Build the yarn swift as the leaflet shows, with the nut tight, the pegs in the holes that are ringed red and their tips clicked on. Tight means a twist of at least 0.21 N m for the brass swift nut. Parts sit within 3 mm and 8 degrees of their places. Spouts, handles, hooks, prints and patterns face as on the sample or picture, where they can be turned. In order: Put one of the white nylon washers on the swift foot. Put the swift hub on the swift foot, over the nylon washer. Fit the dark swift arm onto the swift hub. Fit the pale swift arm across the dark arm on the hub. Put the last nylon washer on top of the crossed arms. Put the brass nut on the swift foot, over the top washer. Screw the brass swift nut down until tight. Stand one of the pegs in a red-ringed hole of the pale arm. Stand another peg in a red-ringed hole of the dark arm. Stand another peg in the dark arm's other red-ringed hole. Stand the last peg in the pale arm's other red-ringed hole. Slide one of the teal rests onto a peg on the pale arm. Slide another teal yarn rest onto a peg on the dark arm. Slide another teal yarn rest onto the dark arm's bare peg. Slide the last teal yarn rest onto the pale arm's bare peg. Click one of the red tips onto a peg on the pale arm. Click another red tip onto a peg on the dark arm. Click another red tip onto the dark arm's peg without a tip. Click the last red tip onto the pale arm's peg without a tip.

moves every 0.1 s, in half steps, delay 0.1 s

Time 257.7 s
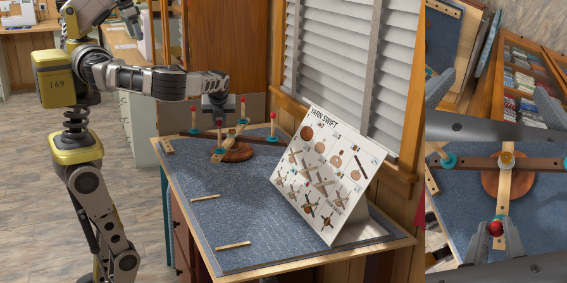C523 R501649636502586552600500497020e468587543 L416591750523597511457500590110e344576764

R502510508e506494508
R500514502
R500514500
R500514498
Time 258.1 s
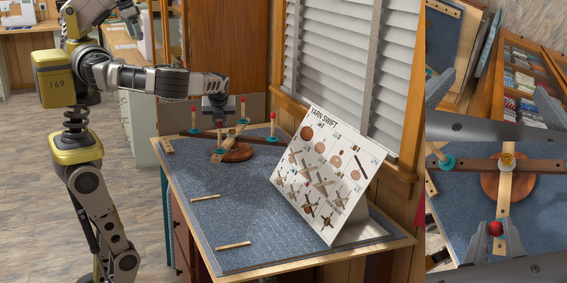C523 R501651638502585552600500496020e470586546 L416591750523597511457500590110e345576764

hold
R498510498
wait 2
R498514498
R498516500
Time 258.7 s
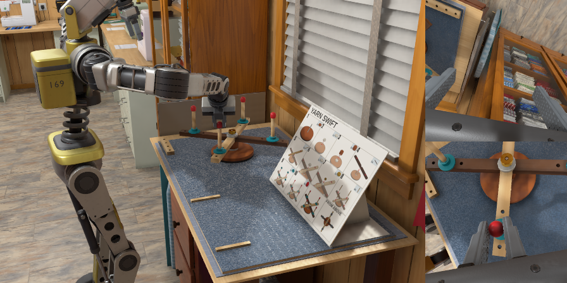C523 R501651638502585552600500496020e470586546 L415591750523597511457500590110e344576764

R498520500
R498522498
hold
hold
